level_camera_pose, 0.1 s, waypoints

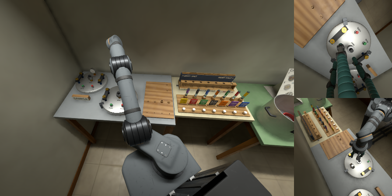R -185 615 660, 1 100 0, -6 0 -100, 70. Base. Head -28 51. Camera 834, 0 78 63, 100 0 0
R454654415501600500494500400070 B500500500 E500500

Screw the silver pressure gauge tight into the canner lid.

done
